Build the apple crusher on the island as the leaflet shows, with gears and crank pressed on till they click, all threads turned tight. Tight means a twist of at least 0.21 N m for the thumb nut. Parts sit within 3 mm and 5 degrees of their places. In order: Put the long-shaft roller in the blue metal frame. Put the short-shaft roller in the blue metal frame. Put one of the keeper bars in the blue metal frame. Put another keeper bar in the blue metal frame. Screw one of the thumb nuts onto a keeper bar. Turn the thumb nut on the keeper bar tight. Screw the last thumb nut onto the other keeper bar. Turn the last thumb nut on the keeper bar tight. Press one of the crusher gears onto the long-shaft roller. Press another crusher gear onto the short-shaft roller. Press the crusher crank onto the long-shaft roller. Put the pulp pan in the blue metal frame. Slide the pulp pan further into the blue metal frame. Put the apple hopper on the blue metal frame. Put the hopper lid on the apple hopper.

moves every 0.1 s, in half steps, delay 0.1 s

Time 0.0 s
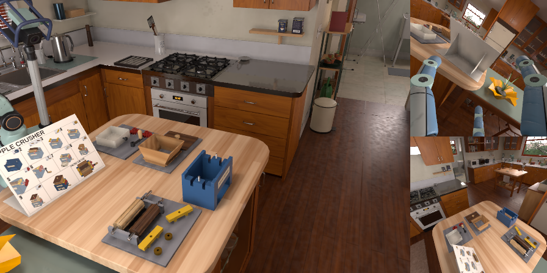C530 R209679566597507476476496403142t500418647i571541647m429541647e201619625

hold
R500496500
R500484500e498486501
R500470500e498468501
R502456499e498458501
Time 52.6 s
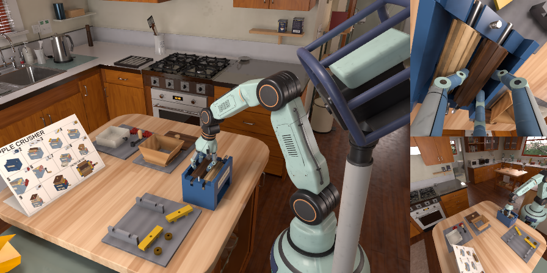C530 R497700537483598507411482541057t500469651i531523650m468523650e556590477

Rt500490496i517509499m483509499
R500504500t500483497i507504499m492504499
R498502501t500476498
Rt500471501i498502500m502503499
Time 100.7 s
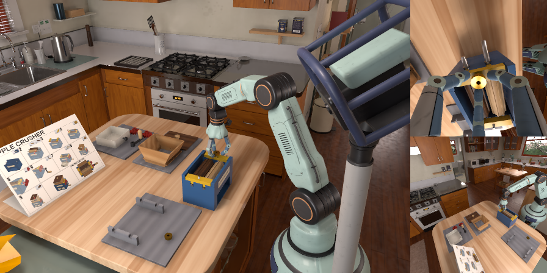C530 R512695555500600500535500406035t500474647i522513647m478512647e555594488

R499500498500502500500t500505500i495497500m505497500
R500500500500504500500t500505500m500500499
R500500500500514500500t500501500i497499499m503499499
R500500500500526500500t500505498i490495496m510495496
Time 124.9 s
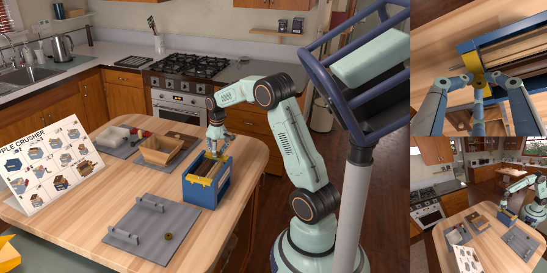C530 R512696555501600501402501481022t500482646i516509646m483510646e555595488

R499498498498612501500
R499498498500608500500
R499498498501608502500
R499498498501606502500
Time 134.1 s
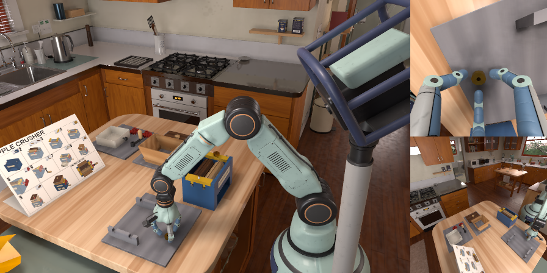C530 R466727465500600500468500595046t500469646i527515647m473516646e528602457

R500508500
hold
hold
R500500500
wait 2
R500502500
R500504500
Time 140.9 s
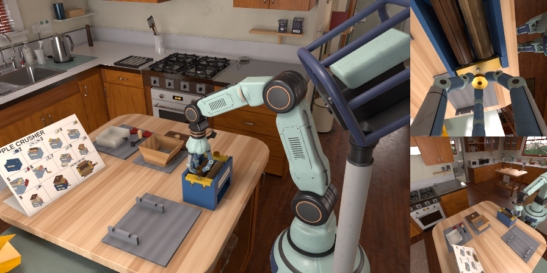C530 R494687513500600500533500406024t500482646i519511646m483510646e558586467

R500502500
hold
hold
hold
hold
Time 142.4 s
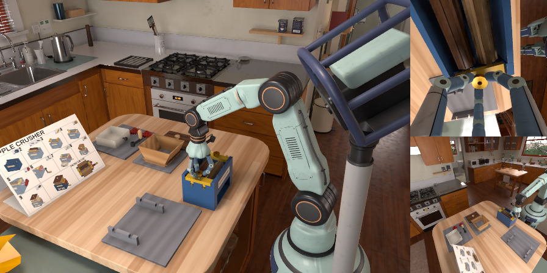C530 R493692514501600499536499407024t500482646i519511646m483510646e555588469

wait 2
R500502500502500499500
hold
R500504500502500499500
R500504500
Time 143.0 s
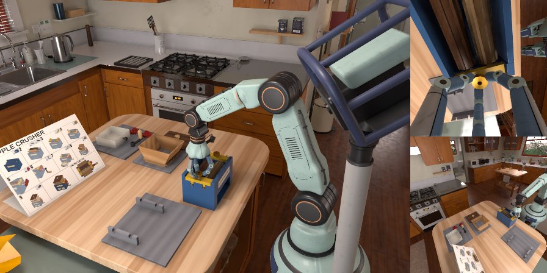C530 R493693514501600500536500407024t500482646i519511646m483510646e555588469

R500506500
Rt500507497i491496496m511493494
R500504500
R500506500
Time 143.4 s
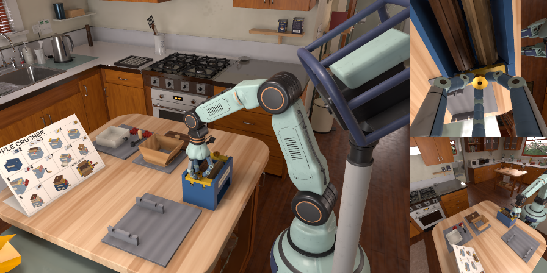C530 R493694514501600500536500407024t500482646i519511645m483510646e554588469

R500506500
R500504500
R500504500
hold
R500500500
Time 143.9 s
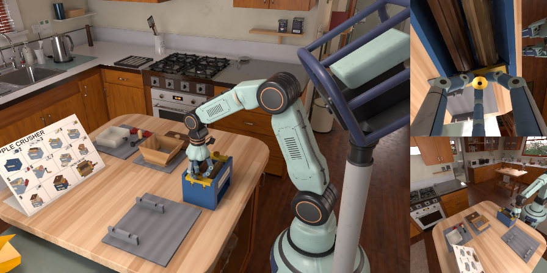C530 R493695514501600500536500407024t500482646i519511645m483510646e554588469

hold
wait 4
R501500502500512500500t500509496i490494495m513493493
R501500502500526500500t499511495i487492494m516491492
R501500502500550500500
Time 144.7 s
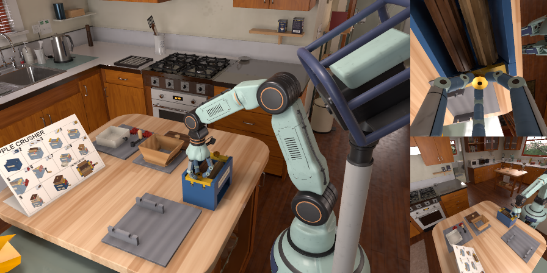C530 R493695514501600500530500405023t500482646i519511645m483510646e554588469

R501500502500572500500i486493494m516490491
R503500500501590502500
R503500500501602502500
R503500500500606500500
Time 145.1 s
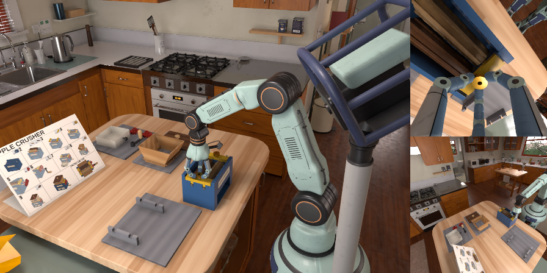C530 R494695514501600501464501407023t500483646i519510645m483511646e555588469

R503500500500608500500
R503500500500608500500
R502500499500610500500
R502500499500610500500
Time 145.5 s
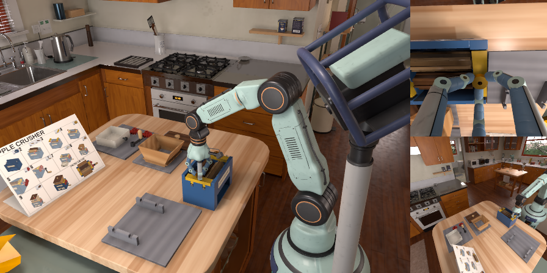C530 R494695514501600500408501462023t500483646i519510646m483511646e555588469

R502500499503608500500
R502500499503610500500i485494493m515489491
R500500500500610500500
R500500500498610501500
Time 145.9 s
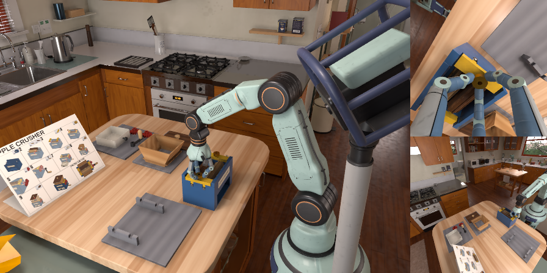C530 R494695514501600501405501531023t500483646i519510646m483511646e555588469

R500500500501610502500
R500500500503610500500
R500500500501610502500
R500500500501610502500
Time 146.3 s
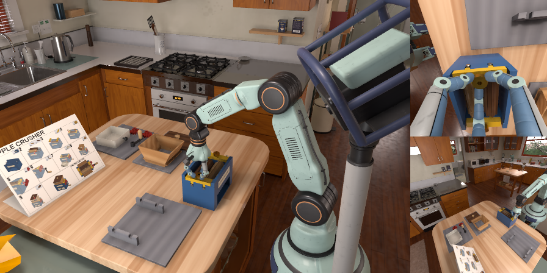C530 R494695513501600501457500590023t500482646i519510645m483510646e555588469

R500500500500610500500
R498500501500610500500
R498500501500610500500
R498500501501608502500
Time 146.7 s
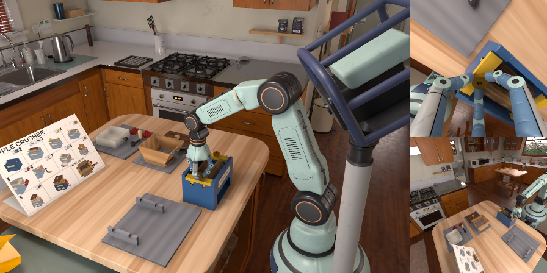C530 R494695513501600500537499593023t500482646i519510645m483510646e555588469

R498500501503608500500
R498500501502610499500
R500500503500610500500
R500500503501610502500
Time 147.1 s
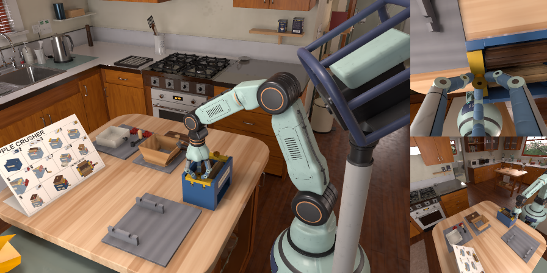C530 R493695513502600500593498538023t500482646i518510645m483510646e554588469

R501500502501606502500
R501500502500586500500
R501500502500564500500
R500500500502534499500
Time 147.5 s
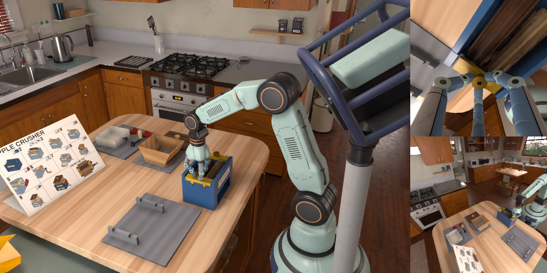C530 R493695514501600500593499464023t500482646i518511645m483510646e554588469

R500500500
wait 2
Rt500506497i493497497m508495496
Rt500499500i499500500m501500500
R500500500500496500500t500498500i502501500m498501500
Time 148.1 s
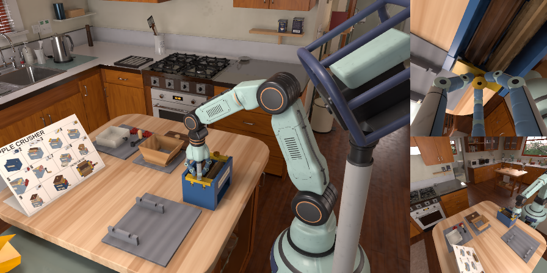C530 R493695514502600501592499460024t500482646i518511645m482510646e554588469

R500500500500488500500t500496500i504502500m497502500
R500500500500462500500t500496500m497502500
R500500500500432500500
R500500500499408498500t500496500i500500501
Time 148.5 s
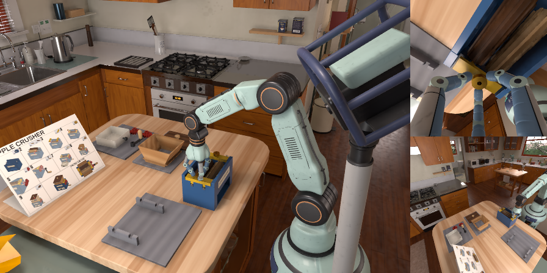C530 R493695514501600501598499480032t500477646i522513645m479512646e554588469

R503500500499390498500i500500501m499501500
R503500500497382500500
R500500500497382500500i501500500
R500500500500382500500t500499500
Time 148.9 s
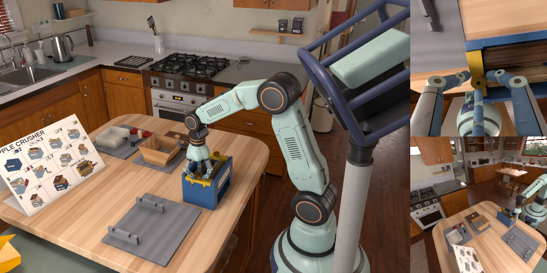C530 R494695514502600500582499557035t500474646i522513646m478513646e554588469

R500500500500382500500m499501500
R502498499499380498500i500501500
R503500500499382498500
R501500502498382501500
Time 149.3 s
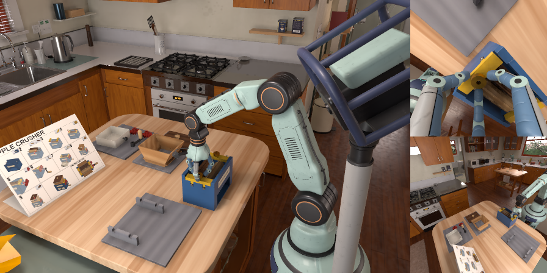C530 R494695514502600501497499600037t500473646i523513646m477513646e554588469

R500500500497380500500
R500500500499380498500
R500500500500382500500
R500500500500380500500
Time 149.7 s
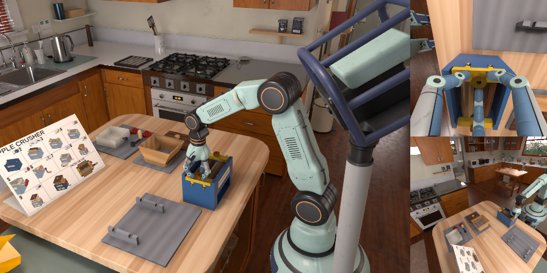C530 R494695514501600500428501569037t500473646i522513646m477514646e554588469

R500500500499382498500
R500500500499382498500
R500500500500382500500
R500500500500382500500
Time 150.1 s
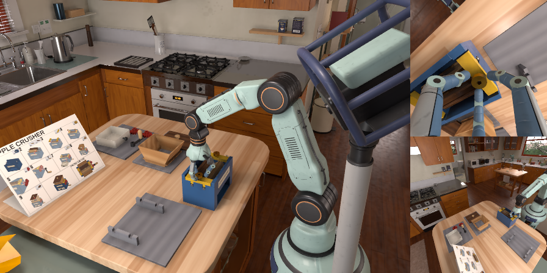C530 R494695514501600500401501487037t500473646i522513646m477514646e554588469

R500500500499382498500
R500500500499382498500
R500500500500382500500
R500500500500380500500
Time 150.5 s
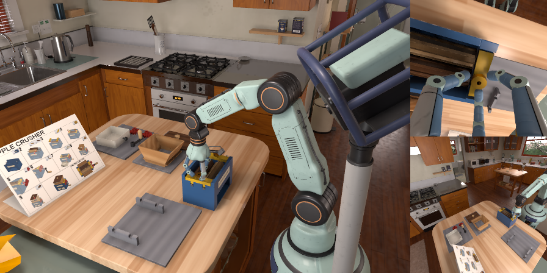C530 R494695514501600500456501410037t500473646i522513646m477514646e555588469

R500500500500382500500
R500500500499380498500
R500500500499386498500
R500500500500406500500
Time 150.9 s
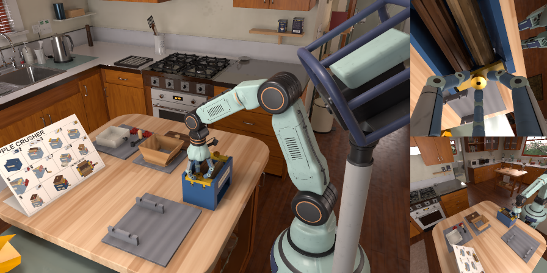C530 R494695514502600500531500405037t500473646i522513646m477514646e555588469

R500500500500432500500
R500500500500464500500
R500500500500488500500
R500500500
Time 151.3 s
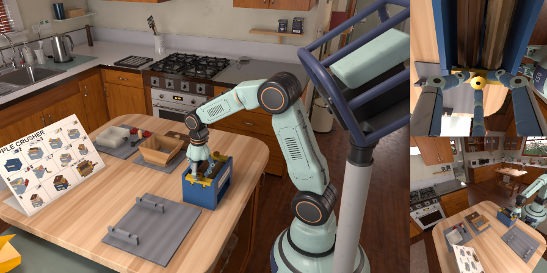C530 R494695514501600500568499426037t500473646i522513646m477514646e554588469

hold
Rt500505500i496497500m504497500
R499500498t500502500i499499500m501499500
R498500497t500505499i494496498m506496498
R499500498500502500500t500504500i496498500m503498500
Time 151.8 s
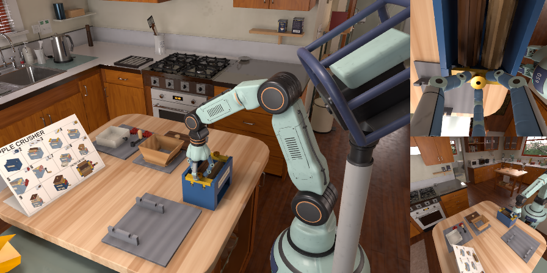C530 R494695513501600501568499426031t500477646i520512646m479512646e554588469

R500500500500504500500
R500500500500514500500t500498501i502501501m502499501
R500500500500526500500t500502499i498498499m502499499
R500502500500548500500t500507497i491495496m508496496
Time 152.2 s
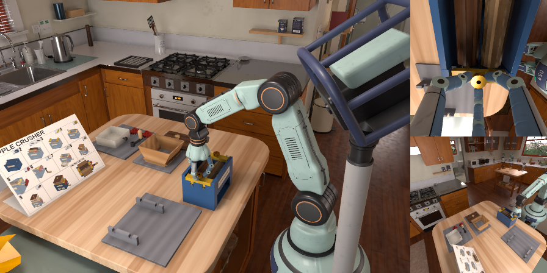C530 R493695513501600501562500421027t500478647i519511647m482510646e554588469

R500502500500570500500t500512495i486492493m512493493
R500500500501590502500t500509497i489495495m508495496
R500500500501602502500
R502500499500606500500t500509496i488494494m509494495
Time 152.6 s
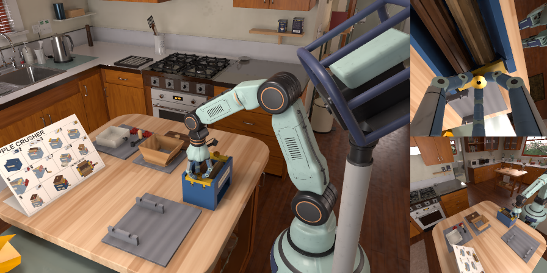C530 R493695513501600501501501400024t500479646i517510646m483510645e554588469

R500500500500608500500t500510495i487493493m511493494
R500500500500608500500t500512495i486492493m513493494
R502498499501608502500
R500498497501610502500
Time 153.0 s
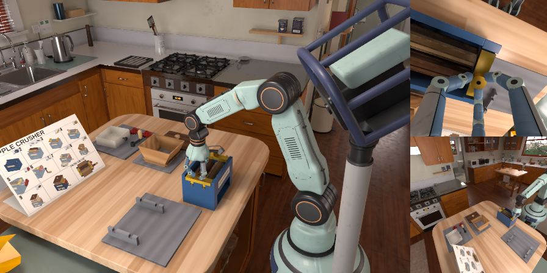C530 R494695514501600501428501430023t500480646i517510646m483509645e554588469

R499500498500608500500
R499500498500608500500
R499500498500610500500
R500500497501610502500
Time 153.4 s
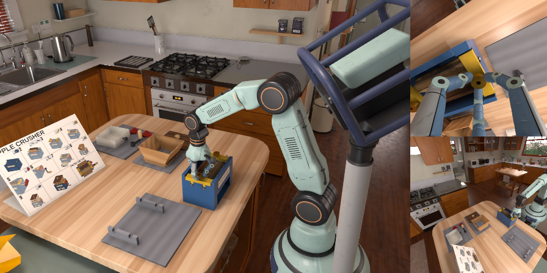C530 R494695513502600501400502493023t500480646i517510645m483509645e554588469

R499500498501608502500
R499500498501606502500
R499500498500610500500
R499500498500610500500
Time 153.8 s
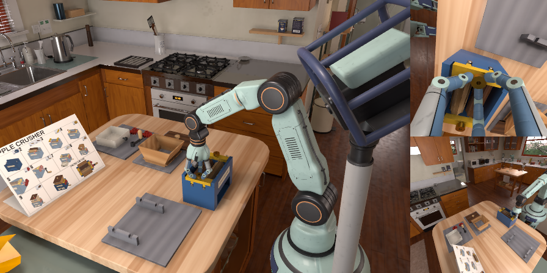C530 R494695513501600501426500568023t500480646i517510646m483509645e554588469

R499500498501608502500
R499500498501610502500
R500500500501608502500
R500500500501608502500
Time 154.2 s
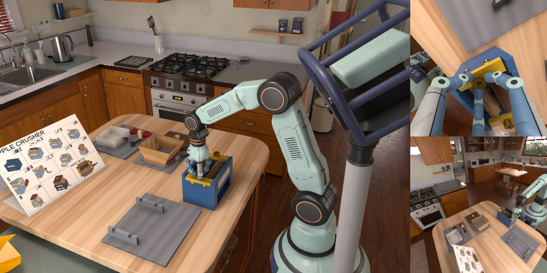C530 R494695513501600500508499600023t500480646i517511646m483510645e554588469

R500500500501608502500
R500500500500610500500
R500500500500608500500
R500500500501608502500
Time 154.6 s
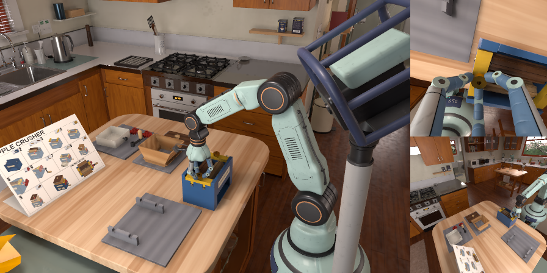C530 R494695513502600500578499563023t500480646i517510646m483510645e554588469

R500500500501608502500
R500500500500608500500
R500500500500604500500
R500500500502586499500
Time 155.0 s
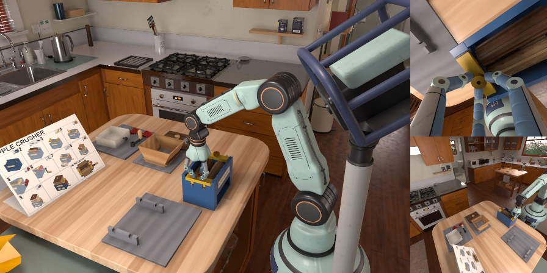C530 R493695513501600500599499489023t500480646i517510646m483510645e554588469

R500500500502562499500i486491492m513494493
R500500500500534500500
hold
hold
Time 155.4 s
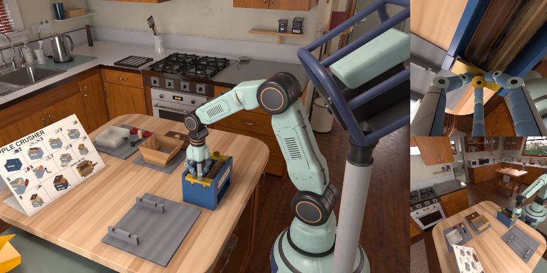C530 R493695513501600500592499460023t500480646i517510646m484510645e554588469

Rt500508496i489493494m510495495
Rt500503499i496498499m503498499
R500500500500496500500t500499500i501500500m499501500
R500500500500488500500t500497500i503502500m497502500
R500500500500462500500t500496500i503502500m497502500
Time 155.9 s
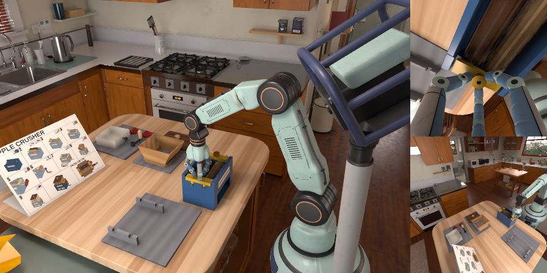C530 R493695513501600500593499462026t500479646i519511646m482510646e554588469

R500500500500432500500
R500500500500406500500
R500500500499390498500t500499500i501501500m498501500
R500500500499382498500t500499500i502501500m498501501
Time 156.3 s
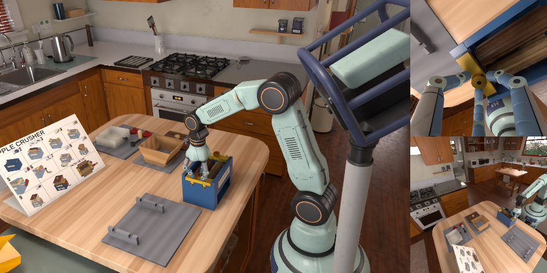C530 R493695513502600501596498528032t500475646i521512646m480512646e554588469

R500500500500382500500t500499500m498501501
R500500500498380501500t500499500
R500500500499380498500m499500500
R500500500499380498500t500499500m499500500
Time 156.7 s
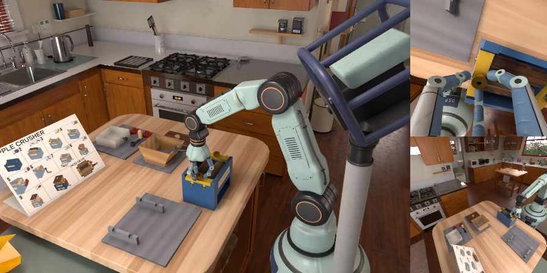C530 R493695513501600501539499592036t500474646i523513646m478513646e554588469

R500500500499382498500
R500500500499382498500
R500500500500382500500
R500500500498382501500
